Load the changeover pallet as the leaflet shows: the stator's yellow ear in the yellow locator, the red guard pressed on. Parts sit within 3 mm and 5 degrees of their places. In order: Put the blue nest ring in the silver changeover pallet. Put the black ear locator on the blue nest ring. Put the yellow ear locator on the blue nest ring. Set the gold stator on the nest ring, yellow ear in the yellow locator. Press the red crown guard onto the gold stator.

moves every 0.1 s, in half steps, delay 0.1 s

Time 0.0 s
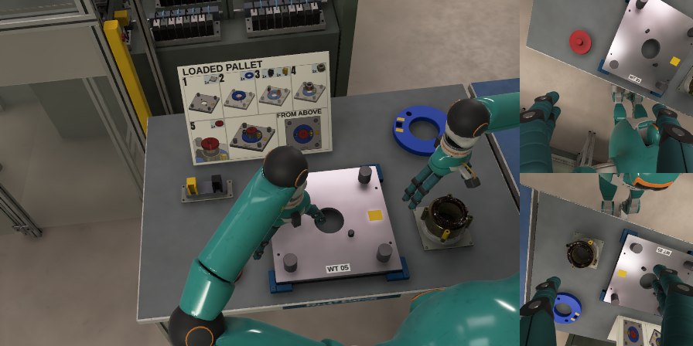C555 R585740401500600500409500457126t500425646i512574647m488574647e644717428 L501725366500600501590499543126t500575645i512426647m488426647e461703314

hold
B500501495
B502505482
B504510465
B505514451
B506517441
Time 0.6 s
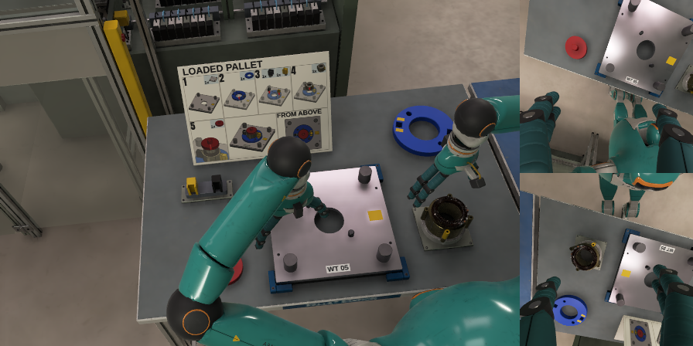C555 R590740401500600500406500466126t500425646i512574647m488574647e652717422 L503725375500600501594499534126t500575645i512426647m488426647e459703326

B507518436
B507518435
B507516441
B506514451
B504510465
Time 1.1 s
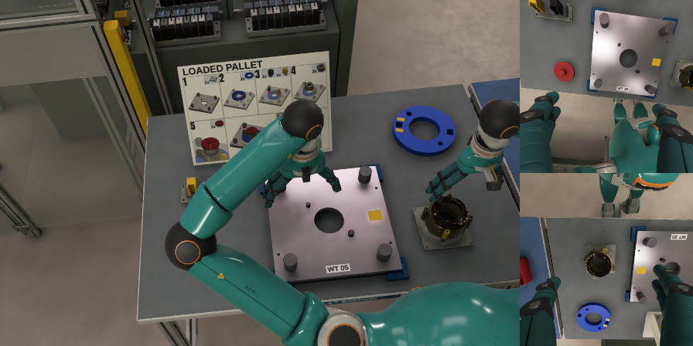C555 R601740399500600500401500489126t500425646i512574647m488574647e666717406 L510725394501600500599499511126t500575645i512426647m488426647e456703356

B501505482
hold
hold
hold
hold
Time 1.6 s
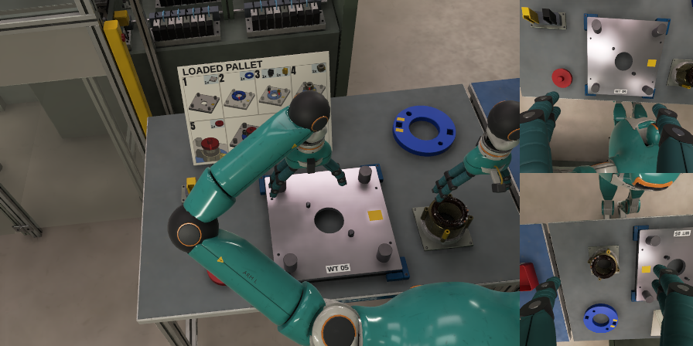C555 R603740398500600500400500492126t500425646i512574647m488574647e668717403 L512725396500600500600499508126t500575645i512426647m488426647e457703360

hold
hold
R501502503t500501500i500499500m500499500 L499502502t500499500i500501500m500501500
R502510514500494500500t500509500i500491500m500491500e506500496 L488510510t500491500i500509500m500509500e495502493
R500522531500486500500t500512500i500488500m500488500e513498493 L477522520t500488500i500512500m500512500e489504486
R499536551500476500500t500511500i500489500m500489500e516498490 L461538532t500489500i500511500m500511500e483514485
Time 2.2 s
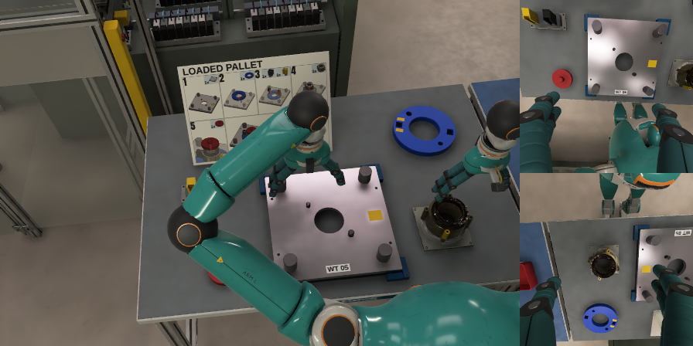C555 R603741401500600500401500489121t500430646i512568647m488568647e669717402 L510727397500600500600500508122t500570646i512431647m488431647e455704359

R501548568500468500500t500508499i500490499m500490499e519498489 L449550543499500502500t500491500i500511500m500511500e481522488
R502556580500464500500t500507500i500489500m500489500e513496491 L441558551t500493500i500511500m500511500
R504560585502460501500t500506500i500489500m500489500e504500497 L437562553501500503500t500494500i500511500m500511500
R503560587502460501500t500506500i500488500m500488500e496514507 L434562554t500494500i500511500m500511500
R501560586502460501500t500507500i500489500m500489500 L434562554t500494500i500511500m500511500
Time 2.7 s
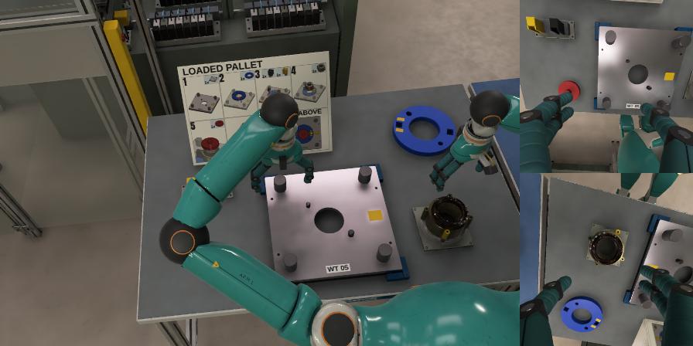C555 R603756421500600499410500457092t500443646i512552647m488552647e671718402 L495742410499600500600501508092t500557646i512448647m488448647e451711356

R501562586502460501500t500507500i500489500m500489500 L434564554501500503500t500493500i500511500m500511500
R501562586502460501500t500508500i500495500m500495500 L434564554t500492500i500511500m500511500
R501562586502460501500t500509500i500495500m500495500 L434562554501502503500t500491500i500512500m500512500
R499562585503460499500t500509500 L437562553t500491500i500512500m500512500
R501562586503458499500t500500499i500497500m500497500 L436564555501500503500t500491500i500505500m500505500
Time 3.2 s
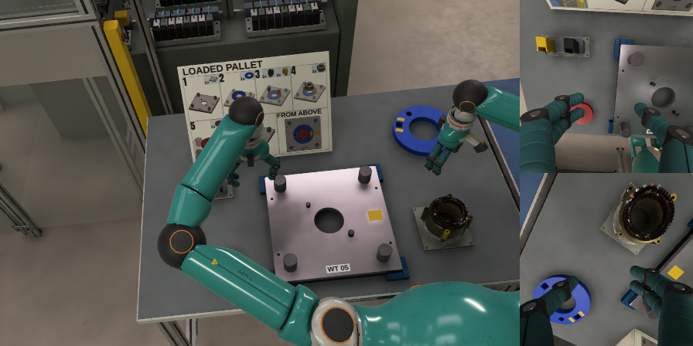C555 R604773445500600499432500427069t500454646i512540647m488540647e665729408 L476759425498600499600502508065t500546646i512464647m488464647e449717359

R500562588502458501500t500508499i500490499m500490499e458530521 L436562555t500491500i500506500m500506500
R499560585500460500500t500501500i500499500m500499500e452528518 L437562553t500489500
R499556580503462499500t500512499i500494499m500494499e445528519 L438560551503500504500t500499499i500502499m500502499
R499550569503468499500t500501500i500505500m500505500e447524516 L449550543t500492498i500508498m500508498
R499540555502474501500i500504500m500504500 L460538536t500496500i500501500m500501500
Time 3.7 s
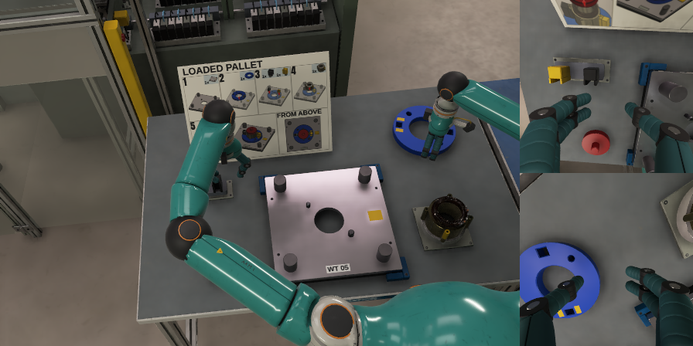C555 R604789468501600499463500407055t500462645i512534646m488534646e651737413 L459776440496600500600504508047t500535646i512471647m488471647e452724367

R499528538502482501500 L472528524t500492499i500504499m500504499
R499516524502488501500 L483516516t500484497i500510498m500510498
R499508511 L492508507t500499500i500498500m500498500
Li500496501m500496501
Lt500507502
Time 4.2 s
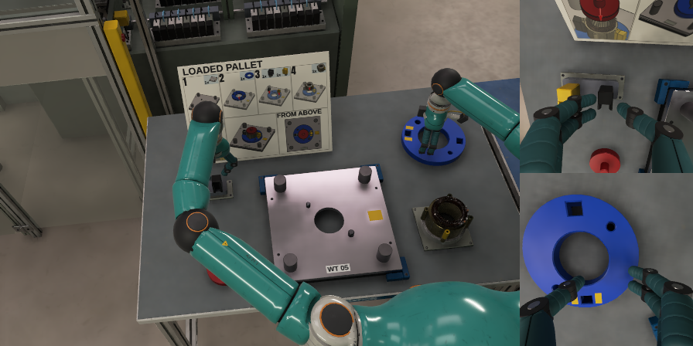C555 R604794476500600500475500403061t500460645i512539646m488539646e645740414 L453781445496600500600504508029t500524644i512477645m488477645e453727370

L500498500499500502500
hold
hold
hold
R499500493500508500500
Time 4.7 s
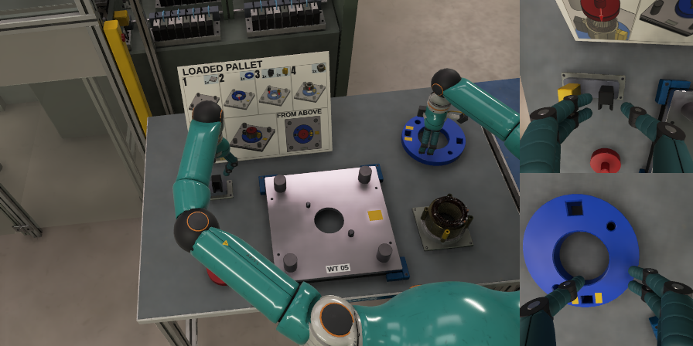C555 R604794476500600500475500403061t500460645i512539646m488539646e645740414 L453781445495600500600505508040t500529646i512472646m488472646e454726371

R499500484500518500500
R500500473500530500500
R498504468498536499500t500503500i500497500m500497500
R499522475498526499500t500507500i500495500m500495500
R499538488500512500500t500503500i500497500m500497500
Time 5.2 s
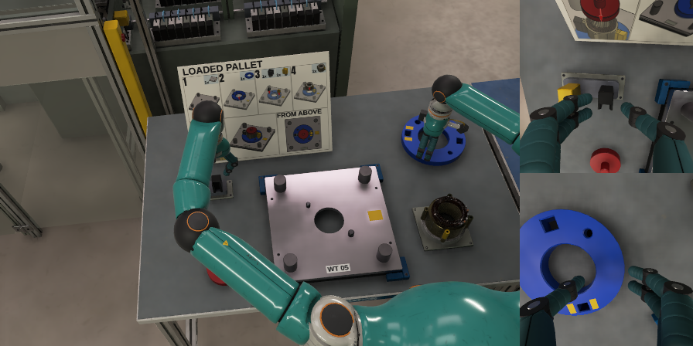C555 R604796469501600500453500412057t500463645i512537647m488537647e651741413 L453781445495600500600505508040t500529646i512472646m488472646e454726371

R500536496t500510500i500490500m500490500 L500502500
R501524498t500512500i500488500m500488500
R500514500i500488500m500488500
Rt500499500i500492500m500492500
Rt500510497i500493498m500493498
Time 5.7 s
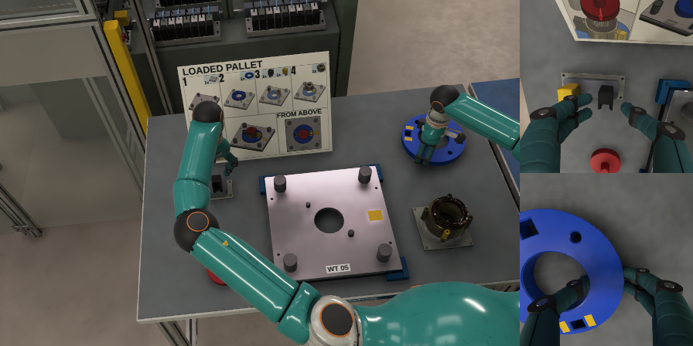C555 R604802469501600500451500413042t500470646i512528647m488528647e652744413 L453781445495600500600505508040t500529646i512472646m488472646e454726371

Rt500522492i500485495m500486495
Rt500531488i500480493m500480493
hold
Ri500479493m500479493
hold
R500500500
R500488500
R500472500
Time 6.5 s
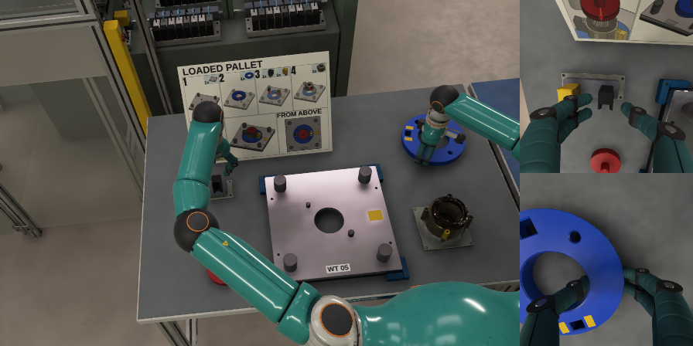C555 R604802469501600500451500413039t500471645i512528646m488527646e652744413 L453781445495600500600505508040t500529646i512472646m488472646e454727371

R499448502
R499434502e496462500
R498436499e496462500
R500450500e499474497
R500472500e497486501
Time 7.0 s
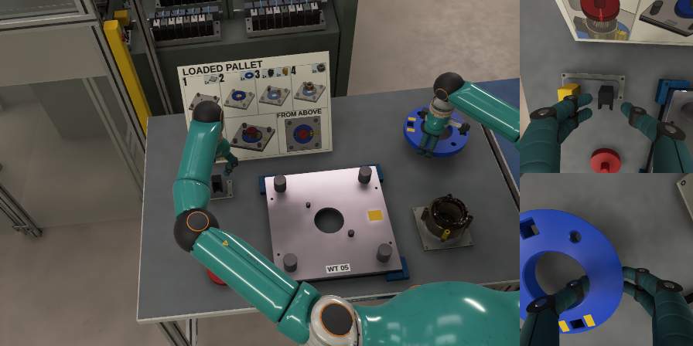C555 R604789469500600499451499413039t500471645i512527646m488527646e651736413 L453781445495600500600505508040t500529646i512472646m488472646e454726371

Re500494500
hold
hold
hold
R482492495504512497500
R465488489504524497500
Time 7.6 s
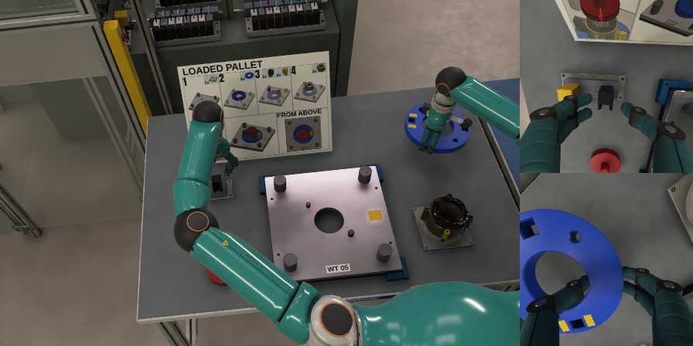C555 R604787469500600499450499413039t500471645i512527646m488527646e651736413 L453781445495600500600505508040t500529646i512472646m488472646e454726371

R445484481503536499500
R430482478503546499500
R420480477504554497500
R418478476504560497500e443484502
R420478477503560499500e439482501
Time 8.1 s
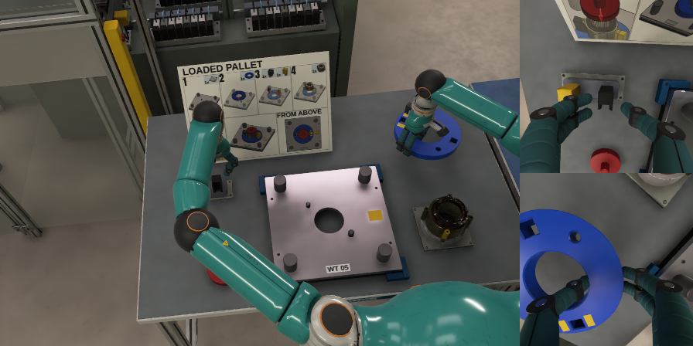C555 R586783463501600500419501441039t500471645i512527646m488527646e638734414 L453781445495600500600505508040t500529646i512472646m488472646e454726371

R422480481503560499500e436484499
R426484483503560499500e437488495
R432488483502560496500e435490492
R435486483502562496500e437488488
R439492483501562498500e438494489
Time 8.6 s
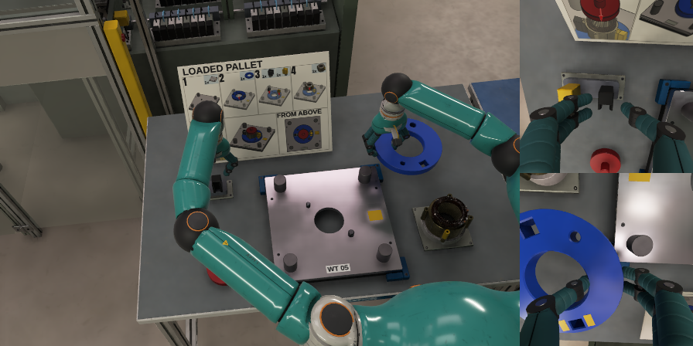C555 R565779458502600500400502495039t500471645i512527646m488527646e621731413 L453781445495600500600505508040t500529646i512472646m488472646e454726371

R444494483501560498500e445492485
R448494483501560498500i500480494m500480494
R451496482501560498500
R456498480499560497500
R461498476499562497500
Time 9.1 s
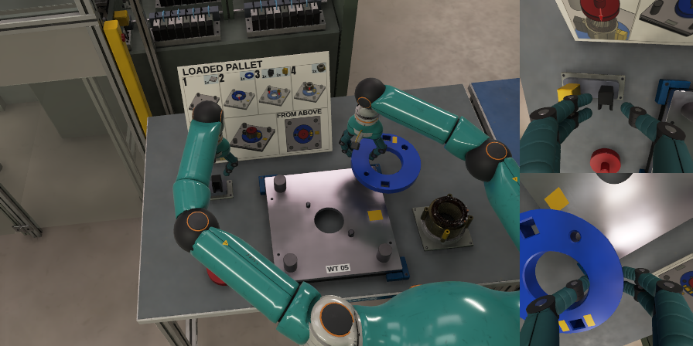C555 R550778454502600499414502551039t500471645i512527646m488527646e607730409 L453781445495600500600505508040t500529646i512472646m488472646e454726371

R463496472498562499500
R465496471498560499500
R469498468498560499500
R472500463498560499500e494496495
R473502460498560499500e497494496
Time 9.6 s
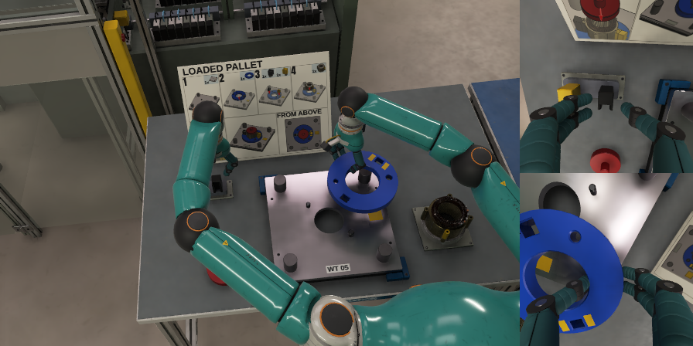C555 R540779446501600498456502590039t500471645i512527646m488527646e602730407 L453781445495600500600505508040t500529646i512472646m488472646e454727371

R474510458498560499500
R475518456496558498500
R479524458496550500500
R482522464497540501500
R490518475497528501500
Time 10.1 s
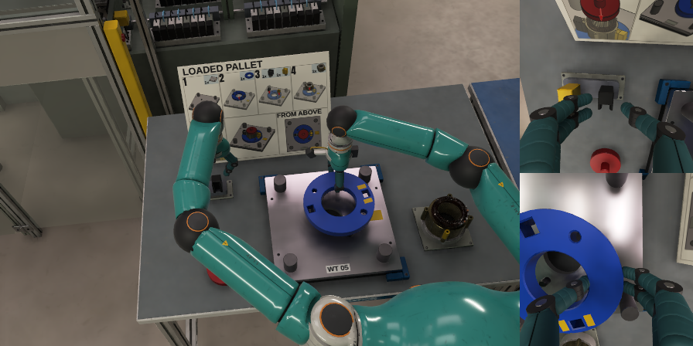C555 R534784435500600498507502600039t500471645i512527646m488527646e602732407 L453781445495600500600505508040t500529646i512472646m488472646e454727371

R495512484497516501500
R497504492497508501500
Re501494498
hold
R500496500496500503500
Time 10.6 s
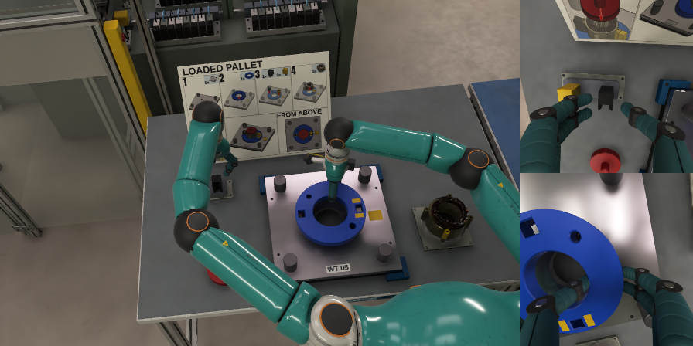C555 R532786432500600498519502598039t500471645i512527646m488527646e602733407 L453781445495600500600505508040t500529646i512472646m488472646e454726371

hold
hold
hold
R499508497495498502500
R497520496494498504500
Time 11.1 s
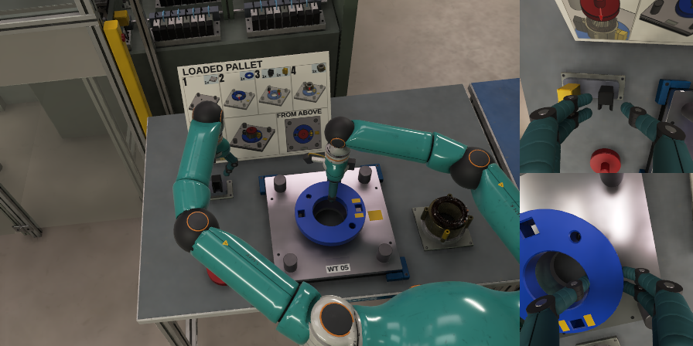C555 R532787432499600497518503598039t500471645i512527646m488527646e603734408 L453781445495600500600505508040t500529646i512472646m488472646e454726371

R496526498495498502500
R498524499
R501524498497500501500
R499524497
R496516498
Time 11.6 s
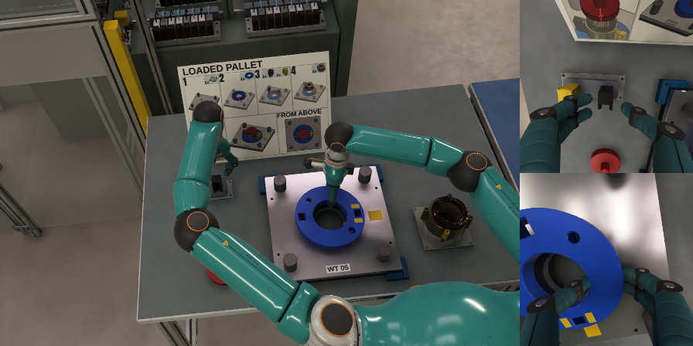C555 R532794431497600494517506598039t500471645i512528646m488527646e603738408 L453781445495600500600505508040t500529646i512472646m488472646e454726371

R498504499
hold
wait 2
R498504499500500500500t500515496i500490498m500490498
R498500499t500499500i500499500m500499500
Rt500498500i500501500m500501500
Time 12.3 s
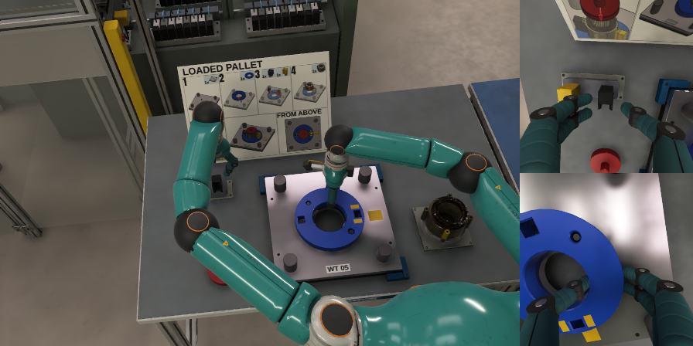C555 R532794431498600496517504598040t500471645i512528646m488528646e603738408 L453781445495600500600505508040t500529646i512472646m488472646e454726371

R498500499t500497500i500502500m500502500
Rt500497500i500504500m500504500
Rt500496500i500505500m500505500
Ri500505500m500506500
Rm500504500
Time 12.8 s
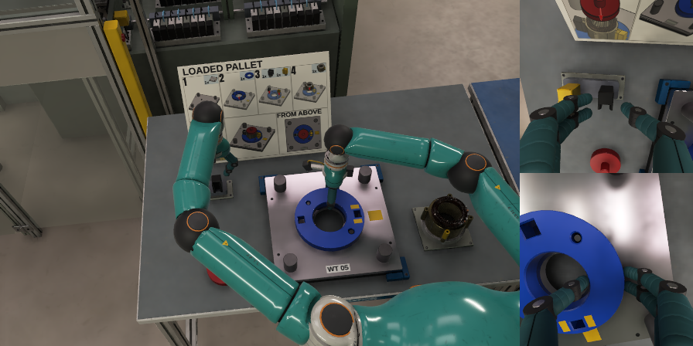C555 R532794431498600495517505598050t500466645i512532646m488532646e603738408 L453781445495600500600505508040t500529646i512472646m488472646e454726371

hold
hold
R500484500t500496500i500503500m500503500 L498510499501500498500
R502464501 L496520495t500495499i500504500m500504500
R507442499500498500500t500497500 L496528495t500497500i500502500m500502500
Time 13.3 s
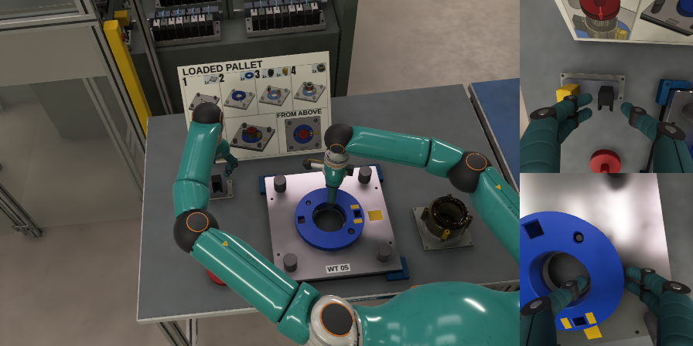C555 R532790431498600495517505598058t500462645i512536646m488537646e603736408 L453784445496600500600504508039t500529645i512473646m488473646e453727370

R516432495500496500500t500496500i500504500m500504500e517458502 L498530499t500493498i500505499m500505499
R545444487502488501500t500489501i500512501m500512501 L500524500t500498500i500503500m500503500
R575466480503478499500t500481501i500520501m500520501 L500516500t500496500i500504500m500504500
R593484476501474498500t500478500i500525500m500524500 L500508500i500504501m500504501
R597492473501474498500t500483500 Lt500497501i500504501m500504501
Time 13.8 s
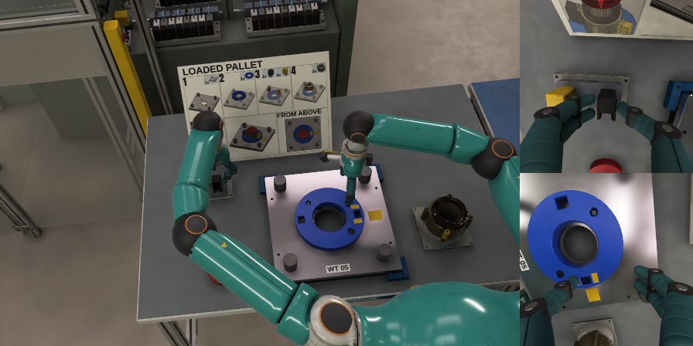C555 R547778427498600497503503600093t500445646i512555647m488555647e619729412 L452789445496600500600504508027t500522645i512478646m488478646e452729370

R596494470503474499500t500488499e603496510 L500500500t500496500i500505500m500505500
R596496470503474499500e602496502 Li500506500m500506500
R597496473501472498500i500501500e601496495 Lt500501500i500501500m500503500
R597496473500472500500t500500499m500501500 Lt500490496i500509497m500508497
R595496472502474501500t500501500 Lt500479491i500516493m500516493
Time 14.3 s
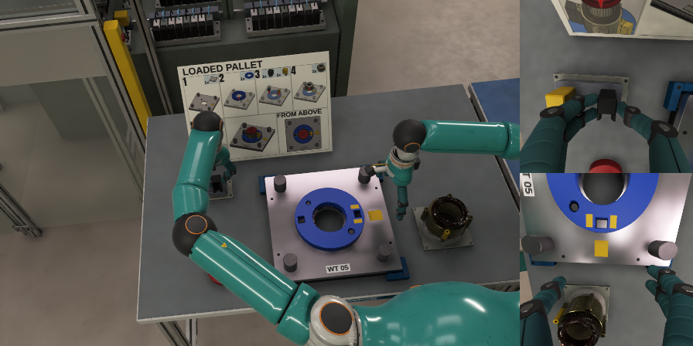C555 R573777419498600500477500597114t500433645i512565646m488564646e647728412 L452789445496600500600504508023t500522645i512481647m488482647e452729370

R597498473503474499500 Lt500472487i500521491m500521491
R594496474503474499500
R590496474500476500500
R574498477500480500500
R556498483501484498500
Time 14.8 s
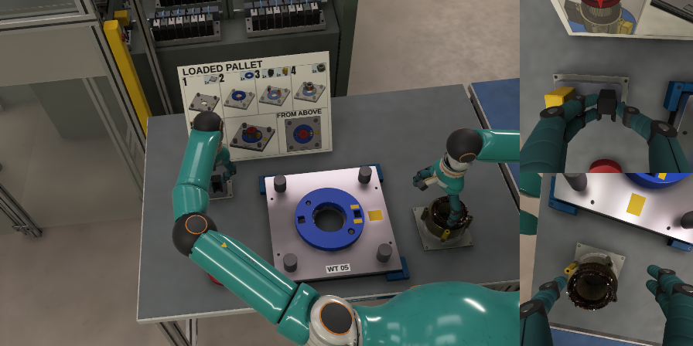C555 R598776412497600502456497590114t500434646i512565647m488565646e672729404 L452789445496600500600504508020t500519645i512482646m488483646e452729370

R539498489501490498500
R526500493500494500500
R513500497500496500500
hold
R500500500
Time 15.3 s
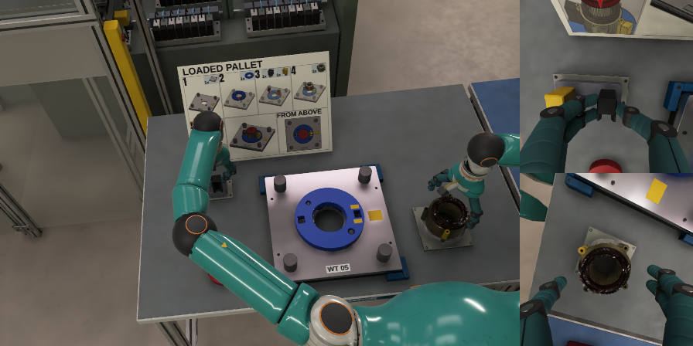C555 R604776410498600503450496587114t500434646i512565647m488565646e679729400 L452789445496600500600504508020t500519645i512482646m488483646e452729370

hold
hold
L500488500
L500474500
L500458500
L500450500
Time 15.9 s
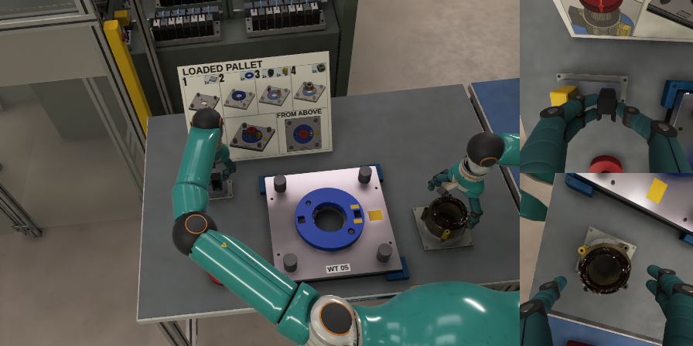C555 R604776410498600503450497587114t500434646i512565647m488565646e678729400 L452784445496600500600504508020t500519645i512482646m488483646e453728370

L500452500
L500462500e506482496
L502478501e504488500
L501494498500498500500e501494498
hold
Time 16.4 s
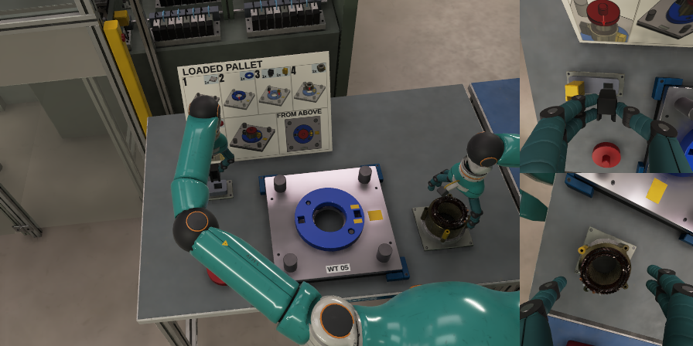C555 R604776410498600503450497587114t500434646i512565647m488565646e678729400 L452776444496600500600504509020t500519645i512482646m488483646e454724370

L500498500
hold
hold
L513500493500492500500
L528500485500480500500
L544498475500466500500
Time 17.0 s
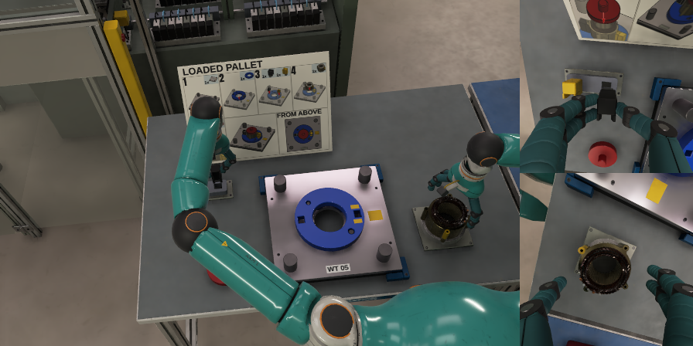C555 R604776410498600503450497587114t500434646i512565647m488565646e678729400 L455776443496600500599504516020t500519645i512482646m488483646e453724368

L558498469500456500500
L567498465500448500500
L574498461500442500500
L575498459501442498500
L575498459499442497500
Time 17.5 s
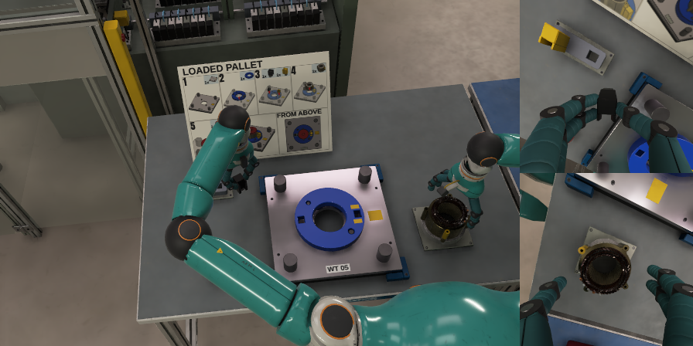C555 R604776410498600503450497587114t500434646i512565647m488565646e678729400 L474776433496600499579504561020t500519645i512482646m488483646e450722364

L575498459499440497500
L576496460498440499500e504484497
L577496458498440499500
L575498458500442500500
L572500460501442498500
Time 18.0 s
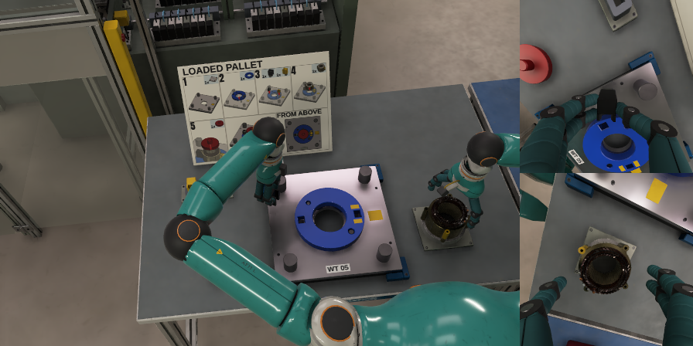C555 R604776410498600503450497587114t500434646i512565647m488565646e678729400 L495776421498600497535503594020t500519645i512482646m488483646e451719363

L570498464501444498500
L559498467498454499500
L547498474498464499500
L531498482501474498500
L522498489501482498500
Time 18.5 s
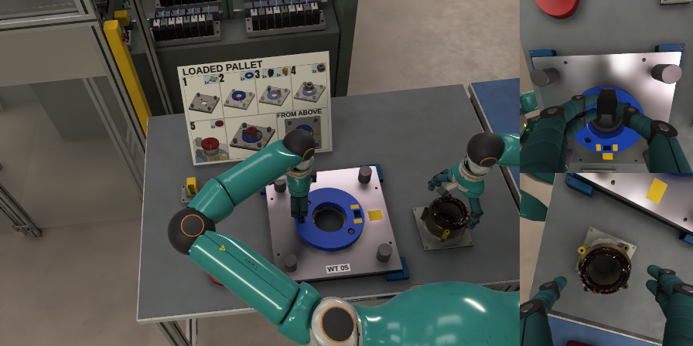C555 R604776410498600503450497587114t500434646i512565647m488565646e678729400 L510776413501600497496503600020t500519645i512482646m488483646e453717366

hold
L503500499
L500500500498500499500
hold
hold
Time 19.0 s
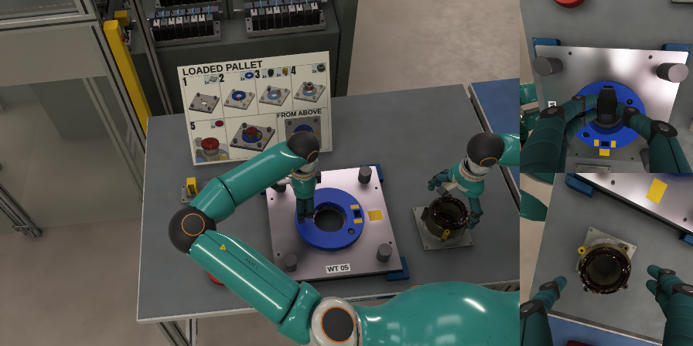C555 R604776410498600503450496587114t500434646i512565647m488565646e678729400 L511776413502600497492503600020t500519645i512482646m488483646e453717366

L500510500
L502522501497500501500
L502528501
L500528500
L500524500e498500499
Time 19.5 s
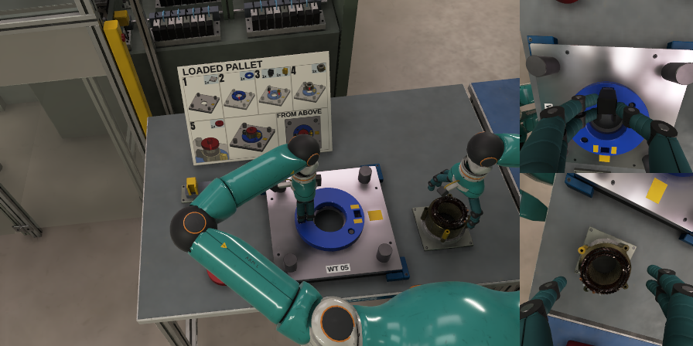C555 R604776410498600503450497587114t500434646i512565647m488565646e678729400 L511781413501600495492505600020t500519645i512482646m488483646e454719367

L500520500
L500512500
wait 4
L500502500t500487495i500511496m500511496
L500500500t500499500i500501500m500501500
Lt500501500i500499500m500499500
Lt500503500i500497500m500497500
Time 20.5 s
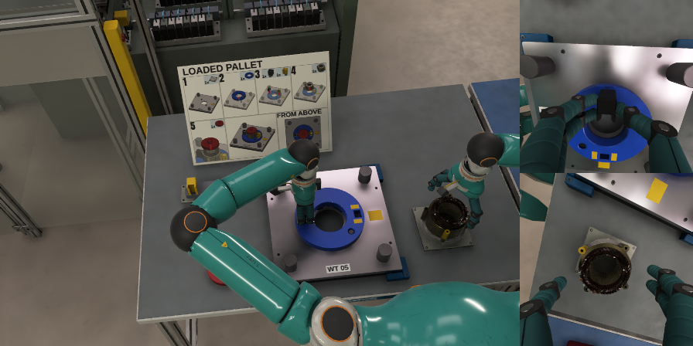C555 R604776410498600503450497587114t500434646i512565647m488565646e678729400 L511783413501600496492505600023t500521645i512481647m488481647e454719367

Lt500503500i500497500m500497500
Lt500505500i500494500m500494500
Lt500505500
Lt500503500
hold
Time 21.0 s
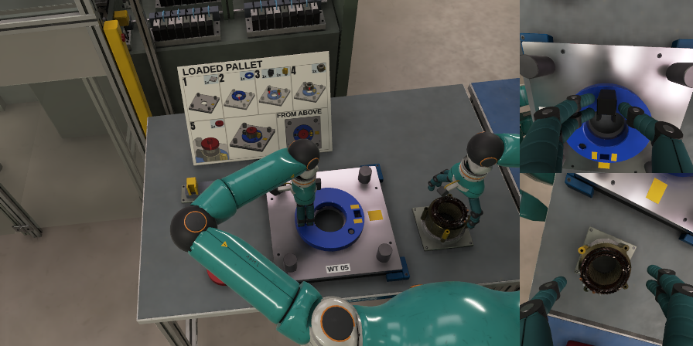C555 R604776410498600503450496587114t500434646i512565647m488565646e678729400 L511784413501600495492505600035t500527645i512475647m488475647e454719367

hold
L500482500t500503501i500497500m500497500
L497462501500502500500
L480448508500512500500t500503500m500497500
L461446516500522500500t500501500i500499500m500499500
L435468526500536500500
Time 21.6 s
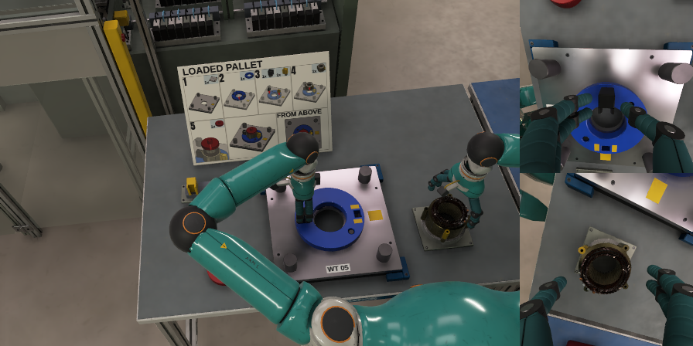C555 R604776410498600503450496587114t500434646i512565647m488565646e678729400 L508775414501600496498504600040t500529646i512472647m488472647e453716365

L415496535499550502500
L407510538499556502500
L405514537500556500500
L405514537502556501500
L407514538502556501500e495506493
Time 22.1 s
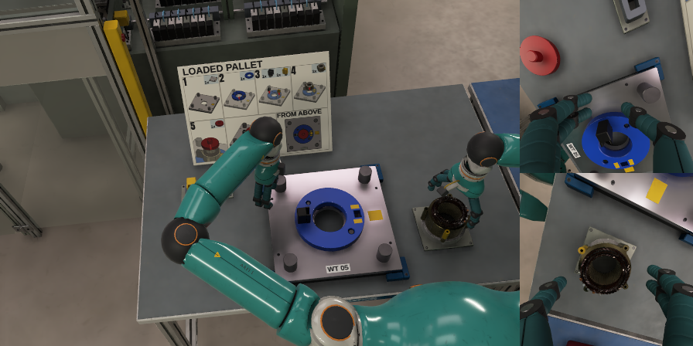C555 R604776410498600503450496587114t500434646i512565647m488565646e679729400 L484774424499600496544504589041t500529646i512472647m488472647e449720360

L407514538500556500500
L406512540502558501500
L405512537502558501500
L407514538501556503500
L409514539501556503500
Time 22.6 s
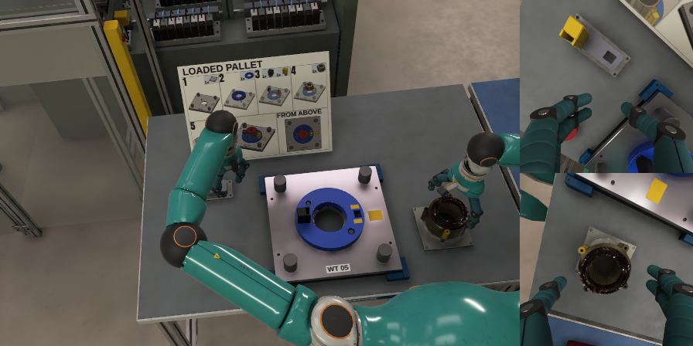C555 R604776410498600503450496587114t500434646i512565647m488565646e678729400 L458778434497600498584504554040t500529646i512472647m488472647e449723362

L414514537502554501500
L426510530502544501500
L442508522502536501500
L461506516502526501500
L474504511500516500500
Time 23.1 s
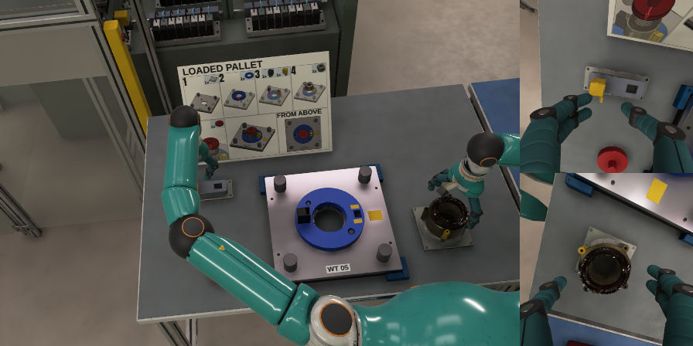C555 R604776410498600503450496587114t500434646i512565647m488565646e678729400 L438781442496600500599504515040t500529646i512472647m488472647e452727369

L487502507499508502500
hold
hold
hold
hold
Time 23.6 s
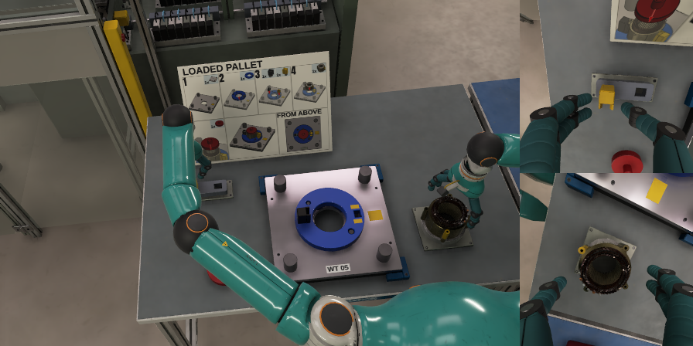C555 R604776410498600503450496587114t500434646i512565647m488565646e678729400 L435781443495600500599505510040t500529646i512472647m488472647e453728370

L500510500t500497499i500502499m500502499
L498522499503502499500t500491498i500507498m500507498
L498528499t500496499i500503499m500503499
L498530499500500500500t500492498i500507499m500507499
L500526500t500498501i500503501m500503501
